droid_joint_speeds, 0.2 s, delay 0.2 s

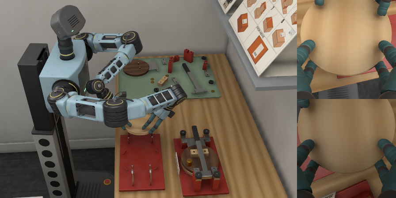R joints 105 31 -112 79 -48 95 149, 442 -135 163, -50 15 -86, 28 96 1, 96, tips 19 -56 131, 19 56 131, -19 56 131, -19 -56 131. L joints 104 -10 -98 116 62 -96 -148, 334 -114 164, 66 -6 -75, -10 -100 0, 96, tips 19 56 131, 19 -56 131, -19 -59 131, -19 57 131. Torso joints 731. Base. Camera 496 -1363 1282, -4 78 -63, 100 5 0

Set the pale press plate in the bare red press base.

[0.00, 0.00, 0.00, 0.01, 0.00, 0.00, 0.01, 0.14, 0.000, 0.000, 0.000, 0.000, 0.000, 0.000, 0.000, 0.005, 0.003, 0.000, 0.000, 0.000, 0.00, 0.00, 0.00, 0.01, 0.00, 0.00, 0.01, 0.14, 0.000, 0.000, 0.000, 0.000, 0.000, 0.000, 0.000, 0.000, 0.000, 0.000, 0.000, 0.005, 0.000, 0.008, -0.040, -0.02]
